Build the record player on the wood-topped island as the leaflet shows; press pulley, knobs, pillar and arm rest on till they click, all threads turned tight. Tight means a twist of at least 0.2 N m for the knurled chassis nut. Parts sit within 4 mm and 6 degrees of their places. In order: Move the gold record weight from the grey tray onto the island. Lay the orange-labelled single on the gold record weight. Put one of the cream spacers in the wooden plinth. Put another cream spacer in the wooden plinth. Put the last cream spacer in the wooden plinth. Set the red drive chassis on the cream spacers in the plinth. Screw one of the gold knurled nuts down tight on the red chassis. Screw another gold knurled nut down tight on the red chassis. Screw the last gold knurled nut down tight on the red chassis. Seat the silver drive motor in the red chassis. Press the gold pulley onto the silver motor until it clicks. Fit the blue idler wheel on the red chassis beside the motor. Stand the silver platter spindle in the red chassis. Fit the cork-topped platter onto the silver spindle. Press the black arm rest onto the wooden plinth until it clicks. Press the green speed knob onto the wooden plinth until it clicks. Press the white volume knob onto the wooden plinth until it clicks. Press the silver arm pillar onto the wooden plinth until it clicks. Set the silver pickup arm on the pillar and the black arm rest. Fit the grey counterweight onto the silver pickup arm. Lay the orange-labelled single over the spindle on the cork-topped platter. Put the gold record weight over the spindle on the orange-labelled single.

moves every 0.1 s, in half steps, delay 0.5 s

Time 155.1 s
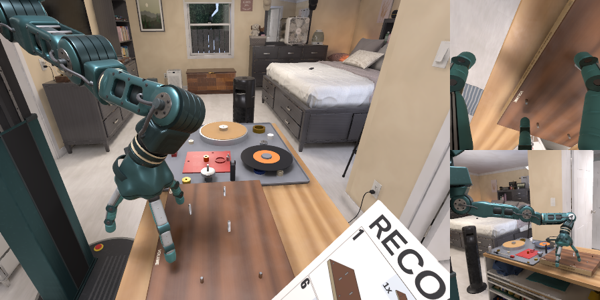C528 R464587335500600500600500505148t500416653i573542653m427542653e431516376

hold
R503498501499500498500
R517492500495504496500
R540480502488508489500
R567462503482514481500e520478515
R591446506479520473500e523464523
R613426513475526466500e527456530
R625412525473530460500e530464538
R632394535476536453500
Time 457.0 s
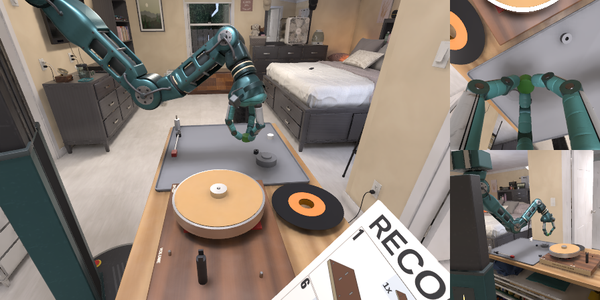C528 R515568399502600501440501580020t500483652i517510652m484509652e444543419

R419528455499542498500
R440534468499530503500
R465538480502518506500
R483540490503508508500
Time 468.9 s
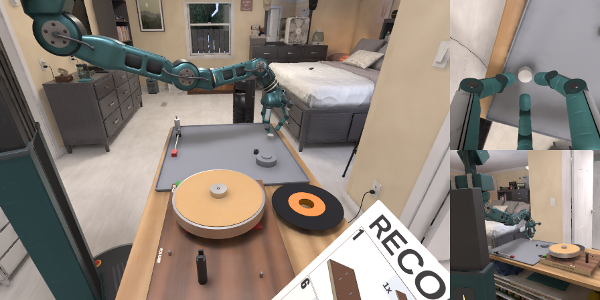C528 R547592471500600500400500502033t500475653i521512653m479512652e466537451

R500532500
R498536501
R498530501
R500520500
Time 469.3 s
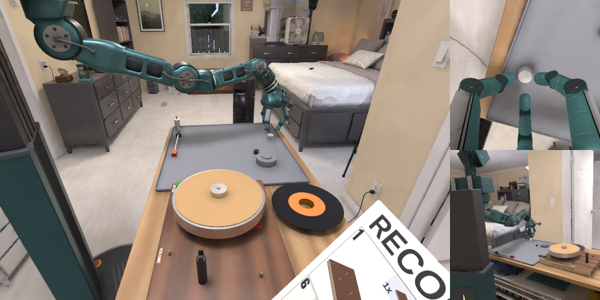C528 R547592471500600500400500502033t500475653i521512653m479512652e466539451

R500512500
R500504500
R500502500
hold
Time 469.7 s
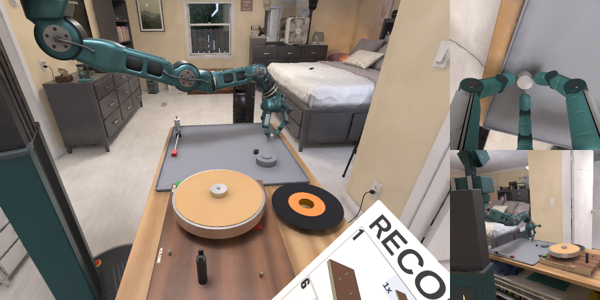C528 R547597471500600500400500503033t500475653i521512653m479512652e466538451

hold
Rt500503500i497498500m502499500
Rt500505500i495497500m504498500
Rt500505500
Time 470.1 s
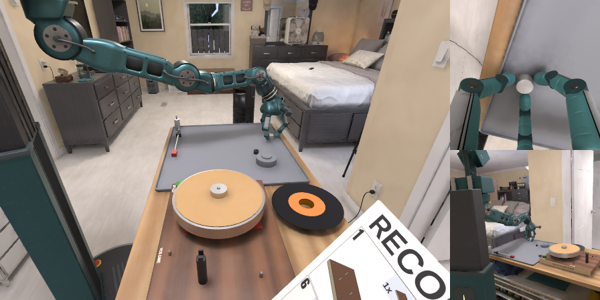C528 R547600471500600500400500503033t500475653i521512653m479512652e466537451

Rt500505500i495497500m504498500
Rt500505500i495497500m504498500
Rt500501500i499499500m501500500
Rt500505497i493496496m507496497
Rt500510495i487492492m513493493
Rt500514493i483490489m517490490
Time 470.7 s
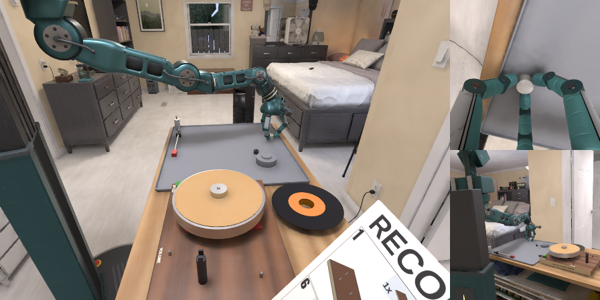C528 R547600471500600500400500503026t500479653i518510653m482511652e466537451

R500496500t500513494i484491491
R500492500t500509496i489494494m511494494
hold
hold
hold
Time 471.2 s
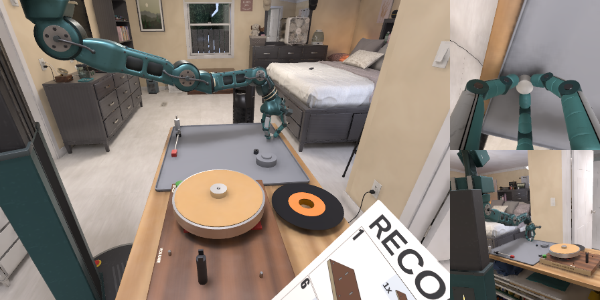C528 R547600471500600500400500503022t500481653i516509653m483510653e466537451

R500496500
R500486500e500488500
R500472500e500472500
R500456500e499462498
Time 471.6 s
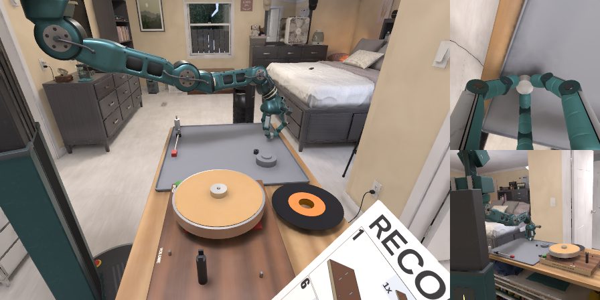C528 R547599471500600500400500503021t500481652i515509652m484510652e466537451

R499448498e499460498
R499448498e499458498
R500452500e500456500
R498460501e500458500
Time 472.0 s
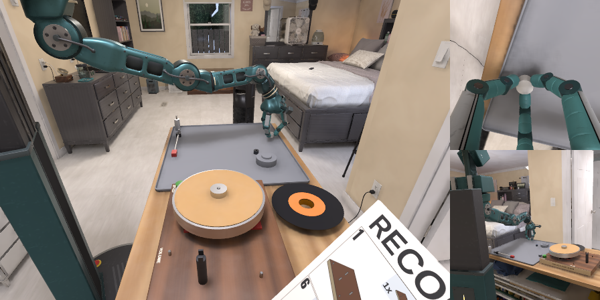C528 R547597471500600500400500503021t500481652i516509652m484510652e466537451

R498458501e500456500
R500456500e500454500
R500454500e502456499
R500458500e500458500
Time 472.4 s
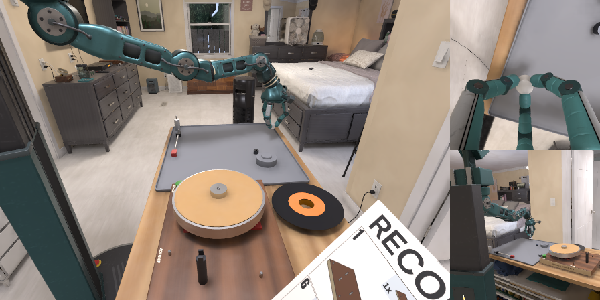C528 R547587471500600500400500503021t500481652i516509652m484510652e466529451

R500460500e500458500
R500466500e500456500
R500474500e500460500
Re500478500
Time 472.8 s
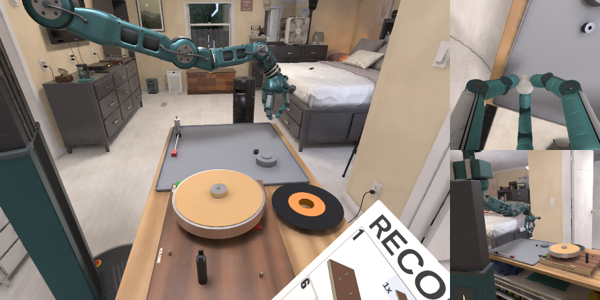C528 R547578471500600500400500503021t500481652i516509652m484510652e466519451

hold
hold
hold
hold
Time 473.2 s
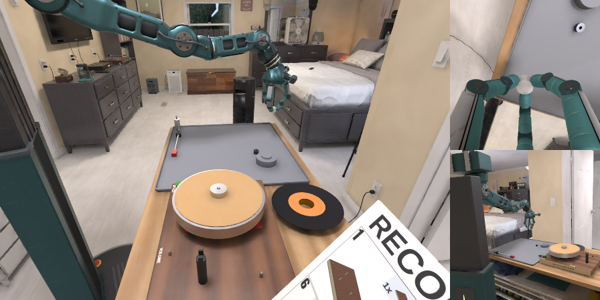C528 R547570471500600500400500503021t500481652i516509652m484510652e466511451

R488496475500508500500
R473494446500518500500
R456496414500530500500i488493494m512493494
R450492396500538500500t500511495i486492492m514492492
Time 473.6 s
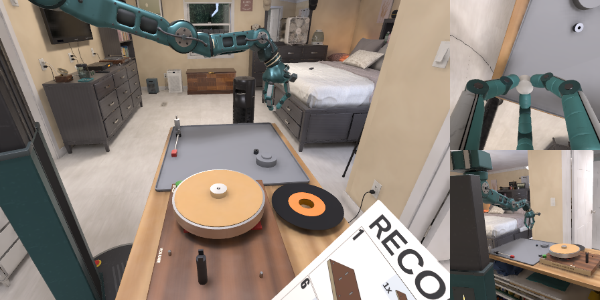C528 R547570471500600500400500503021t500481652i516509652m484510652e466508451

R445492385501542502500t500512494i484491491m516491491
R444492381501544502500
R442492378499544503500
R440492379499544503500
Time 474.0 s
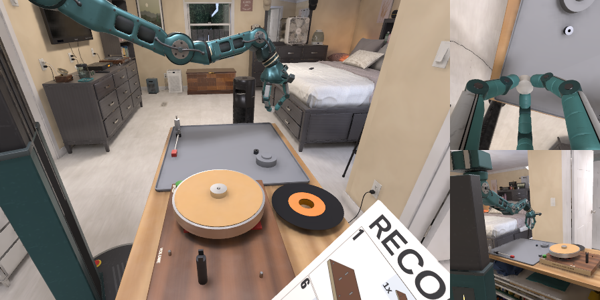C528 R543569464500600500401500511021t500481652i516509652m484510652e464516448

R442492378498544501500
R442492378498546501500
R442490378499546503500
R442492378499544503500
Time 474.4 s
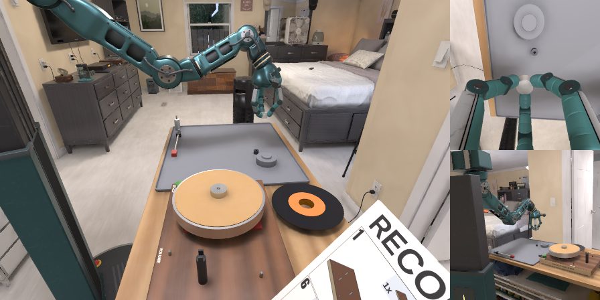C528 R532567441501600501408501540020t500482652i515509652m484509652e455532438

R442496378498544501500
R440502379498544501500
R441506380499544503500
R441512380499544503500
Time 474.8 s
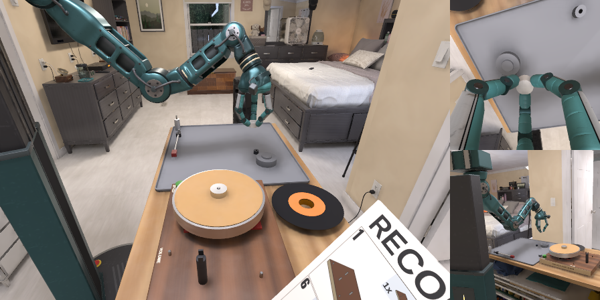C528 R520565416501600500425500566020t500482652i515509652m484509652e449540428

R443514379498544501500t500510496i486493493m513492493
R444516381500544500500t500508497i489494495m511494495
R442516382500544500500t500509496i487493494m512493494
R442514382498544501500i489494495m511494495
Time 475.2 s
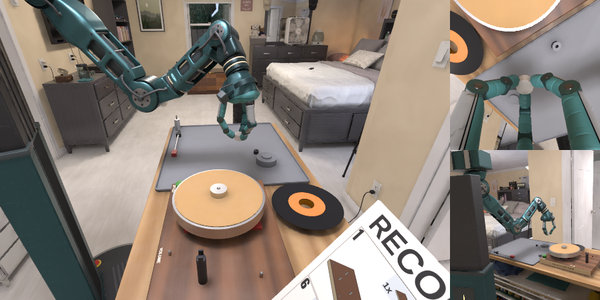C528 R507565392501600500449500586020t500482652i515509652m484509652e444544418

R442516382498542501500t500508496
R444516381498542501500t500509496i488494494m512493494
R446518384498542501500t500510496i486493493m513492493
R448520390498540501500t500512495i484492492m515491492
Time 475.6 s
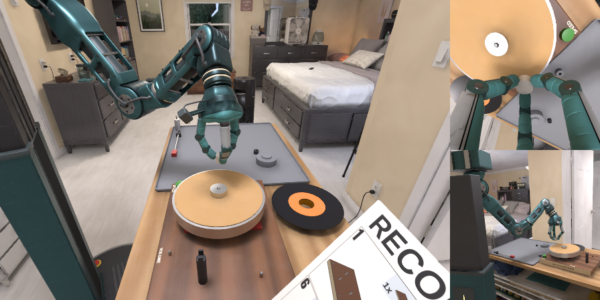C528 R495568367500600501478499598021t500481652i516509652m484509652e440545407

R455524408497534499500i484491491m516491491
R465530430497526499500t500512494
R478536457497516499500
R490538478500508500500
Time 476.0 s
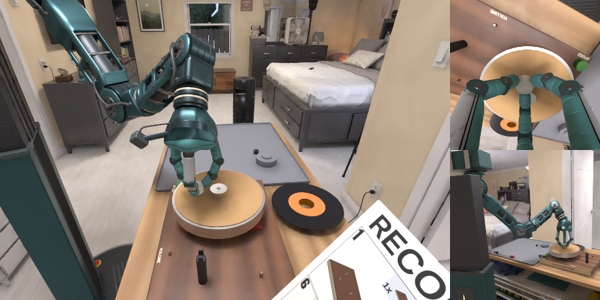C528 R484571346500600501505499600021t500481652i516509652m484509652e436543396

R498528494500504500500t500510496i486493493m513492493
R499512498t500508497i489494495m511494495
Ri489494494
R500500500
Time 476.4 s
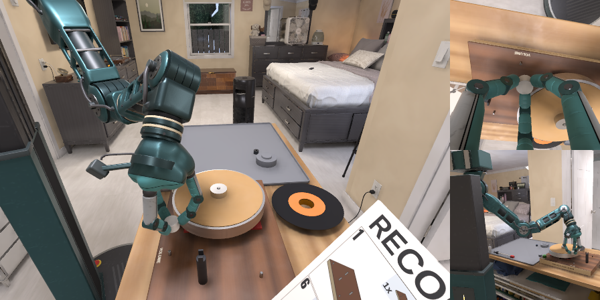C528 R474577325500600500531500595020t500482652i515509652m484509652e434539386

hold
hold
hold
R498504501
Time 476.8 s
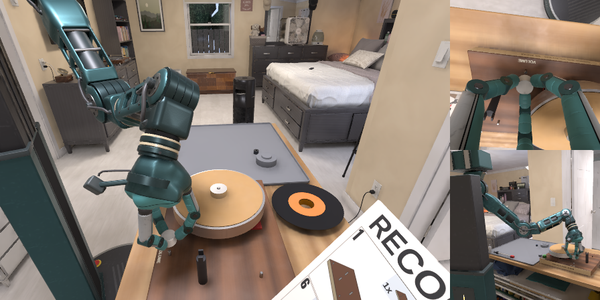C528 R473582324500600501533499594021t500481652i516509652m484509652e433539385

R498508501
R497512502
R498512501
R498512501
R498512501
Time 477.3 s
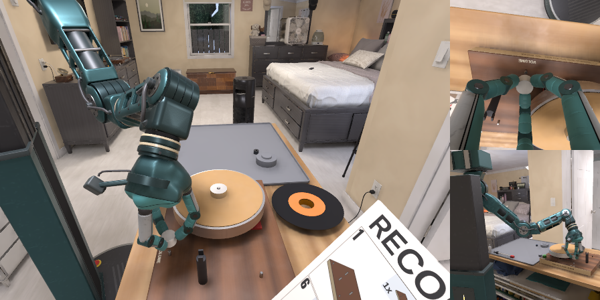C528 R474582324500600500533500594021t500481652i515509652m483510652e433539385

R498512501
R498512501
R498512501
R498512501
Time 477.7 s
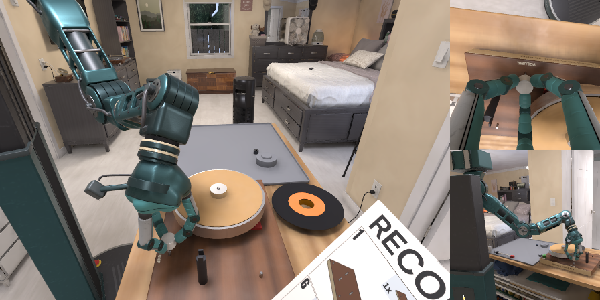C528 R473584324500600500533500594021t500481652i515509652m483510652e433540385

R500510500
R500510500
R500512500
R498514501
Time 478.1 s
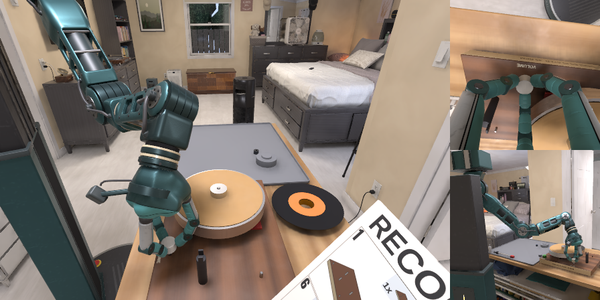C528 R473587324500600500533500594021t500481652i515509652m483510652e432541386

R500512500
R500512500
R500512500
R499516503t500510495i487493493m513492493
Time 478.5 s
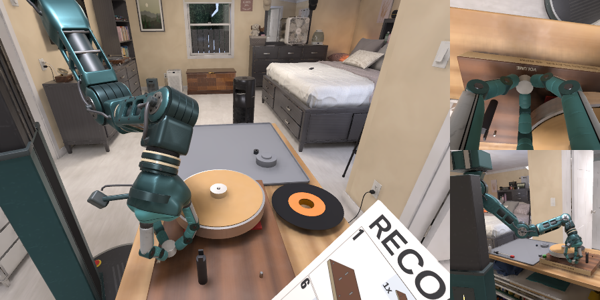C528 R473589324500600500533500594021t500481652i515509652m484510652e432541386

R501520502t500511495i485493493m514491493
R500524500t500512494i484492492m516491491
R498524501i484492492
R502502499500500500500i484492492m515491492
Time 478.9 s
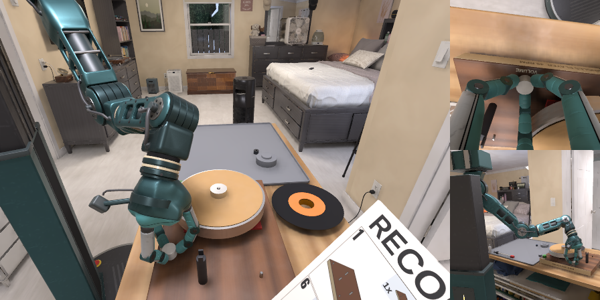C528 R473591324500600500533500594021t500481652i516509652m484510652e431541386

R500502500t500511495i484492492
hold
hold
hold
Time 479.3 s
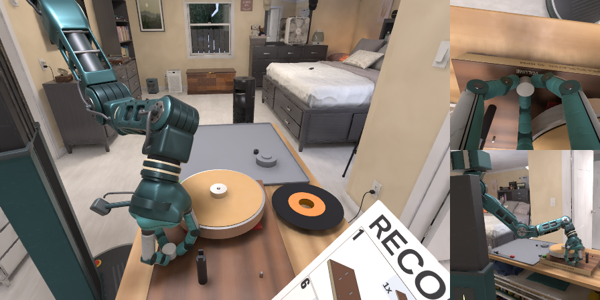C528 R473592324501600500533500594019t500482651i516509652m484509651e432541386

hold
R498498501501500502500
R499494503
R498492501t500509496i486493493m512493494
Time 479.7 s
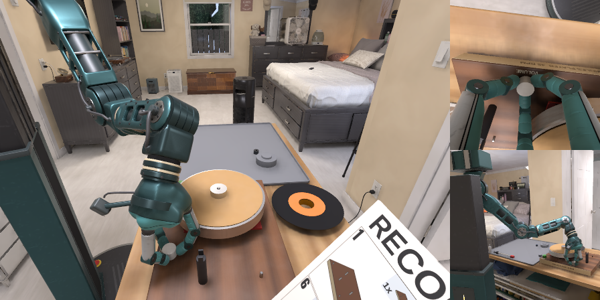C528 R473592324501600500533500594019t500482651i516509652m484509651e431542386

Rt500507497i488494494m510495495
R498498501i488494494
Ri488494495
Rt500506497i491496496m508496496
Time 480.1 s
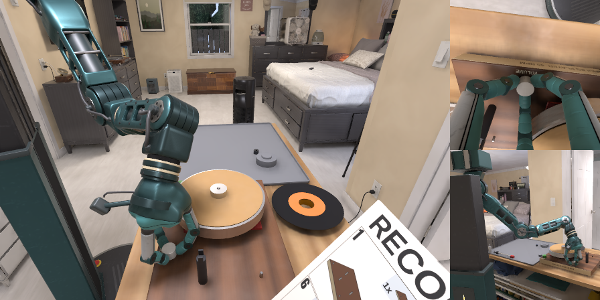C528 R473592324500600500533500594020t500482651i516509652m484509651e431542386

Rt500502499i497499499m503498499
R500500500500502500500t500499500i500500499m499500500
R500500500500500500500t500499500i501501500
R500498500t500498500i501501500m499501500
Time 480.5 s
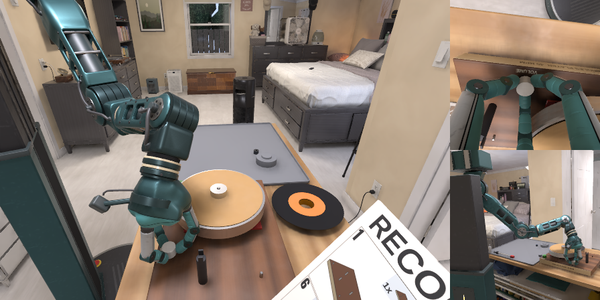C528 R473591324500600500533500594020t500482652i516509652m484509651e431542386

R500490500t500498500i502501500m498501500
R500480500t500495500i505503500m496502500
R501478502m496503500
R501482502t500496500
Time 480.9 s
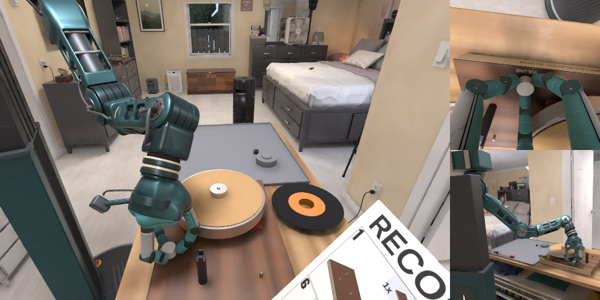C528 R473591324500600500534500594022t500481652i517510652m483510652e431541386

hold
R502496499
hold
hold
